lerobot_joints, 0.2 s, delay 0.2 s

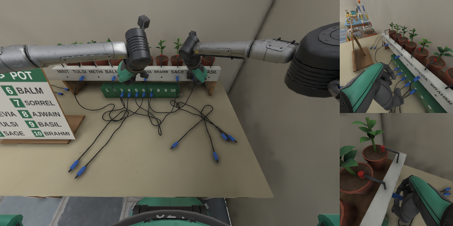R joints 106 16 -112 64 -103 81 -27, 667 -121 125, 40 25 -88, -2 -96 -28, 0, tips 16 36 105, 18 58 108, 7 45 63, -10 43 56, -22 42 51. L joints 105 37 -96 109 -126 100 -23, 563 131 210, 50 -21 -84, -24 -97 10, 14, tips 17 -27 106, 17 -68 107, 7 -44 74, -10 -40 66, -21 -39 60. Torso joints 242. Base. Head 0 43. Camera 134 -1 490, 64 0 -77, 0 -100 0
{"right_j1.pos": 105.6, "right_j2.pos": 15.7, "right_j3.pos": -112.1, "right_j4.pos": 64.4, "right_j5.pos": -103.0, "right_j6.pos": 80.5, "right_j7.pos": -26.9, "right_grip.pos": 0, "right_thumb_x.pos": 15.8, "right_thumb_y.pos": 35.9, "right_thumb_z.pos": 105.2, "right_index_x.pos": 18.3, "right_index_y.pos": 57.7, "right_index_z.pos": 108.0, "right_middle_x.pos": 6.7, "right_middle_y.pos": 44.8, "right_middle_z.pos": 62.7, "right_ring_x.pos": -9.8, "right_ring_y.pos": 42.7, "right_ring_z.pos": 56.3, "right_little_x.pos": -22.2, "right_little_y.pos": 41.8, "right_little_z.pos": 51.1, "left_j1.pos": 104.9, "left_j2.pos": 37.2, "left_j3.pos": -96.0, "left_j4.pos": 108.6, "left_j5.pos": -126.1, "left_j6.pos": 99.8, "left_j7.pos": -23.0, "left_grip.pos": 15, "left_thumb_x.pos": 17.2, "left_thumb_y.pos": -26.5, "left_thumb_z.pos": 106.2, "left_index_x.pos": 17.1, "left_index_y.pos": -67.9, "left_index_z.pos": 107.5, "left_middle_x.pos": 6.6, "left_middle_y.pos": -43.6, "left_middle_z.pos": 74.4, "left_ring_x.pos": -9.9, "left_ring_y.pos": -40.0, "left_ring_z.pos": 66.3, "left_little_x.pos": -21.4, "left_little_y.pos": -39.3, "left_little_z.pos": 59.9, "t1.pos": 242.2, "forward.pos": 0.0, "left.pos": 0.0, "turn_left.pos": 0.0, "pan.pos": 0.1, "tilt.pos": 42.9}

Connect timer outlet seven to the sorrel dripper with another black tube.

{"right_j1.pos": 106.5, "right_j2.pos": 17.2, "right_j3.pos": -112.2, "right_j4.pos": 67.6, "right_j5.pos": -103.5, "right_j6.pos": 80.8, "right_j7.pos": -25.6, "right_grip.pos": 0, "right_thumb_x.pos": 21.2, "right_thumb_y.pos": 55.9, "right_thumb_z.pos": 92.3, "right_index_x.pos": 23.7, "right_index_y.pos": 36.4, "right_index_z.pos": 92.6, "right_middle_x.pos": 6.6, "right_middle_y.pos": 44.8, "right_middle_z.pos": 62.8, "right_ring_x.pos": -10.1, "right_ring_y.pos": 43.5, "right_ring_z.pos": 55.4, "right_little_x.pos": -21.5, "right_little_y.pos": 42.0, "right_little_z.pos": 51.2, "left_j1.pos": 104.9, "left_j2.pos": 37.3, "left_j3.pos": -96.0, "left_j4.pos": 108.8, "left_j5.pos": -126.1, "left_j6.pos": 99.8, "left_j7.pos": -22.9, "left_grip.pos": 15, "left_thumb_x.pos": 17.2, "left_thumb_y.pos": -25.7, "left_thumb_z.pos": 106.5, "left_index_x.pos": 16.9, "left_index_y.pos": -67.8, "left_index_z.pos": 107.5, "left_middle_x.pos": 6.6, "left_middle_y.pos": -43.6, "left_middle_z.pos": 74.5, "left_ring_x.pos": -9.9, "left_ring_y.pos": -39.9, "left_ring_z.pos": 66.3, "left_little_x.pos": -21.2, "left_little_y.pos": -39.3, "left_little_z.pos": 60.0, "t1.pos": 242.3, "forward.pos": 0.5, "left.pos": 0.1, "turn_left.pos": 0.0, "pan.pos": 0.0, "tilt.pos": 42.9}
